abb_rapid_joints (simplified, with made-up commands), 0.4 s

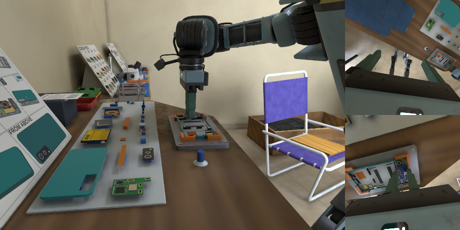R joints 94 75 -65 130 83 -93 68, 394 -337 30, 0 0 -100, -26 -97 0, 24. L joints 140 19 -74 86 -75 112 -108, 500 73 284, 0 0 -100, 0 -100 0, 110. Torso joints 320. Base. Camera 669 261 226, -33 -90 -30, -94 35 -1
T_ROB_R: MoveAbsJ [94.5,74.6,-64.7,129.7,82.9,-92.9,68.1], v10, fine, tool0;
T_ROB_R: g_MoveTo 23.7;
T_ROB_L: MoveAbsJ [139.6,18.9,-74.0,85.9,-74.6,111.9,-107.7], v10, fine, tool0;
T_ROB_L: g_MoveTo 110.0;
Set_torso [320.2];
Set_base [0.0,0.0,0.0];

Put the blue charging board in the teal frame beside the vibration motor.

T_ROB_R: g_MoveTo 28.7;
Set_base [0.0,-0.1,0.0];
